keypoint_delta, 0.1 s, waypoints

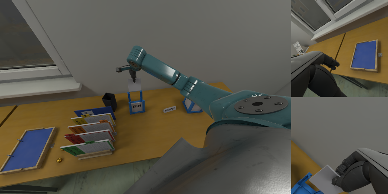R -71 404 522, 0 100 0, -19 0 98, 0, tips 15 40 124, 21 52 124, 5 53 125. L -530 382 -19, 0 100 0, 84 0 -54, 96, tips 15 12 123, 21 -106 124, 4 -106 125. Base. Head -39 47. Camera 654, 0 73 68, 100 0 0

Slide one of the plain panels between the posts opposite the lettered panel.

R497503509501500499501500499t505541474i499474484m500483490 L500500499501500502501499502 B500500500 E501500
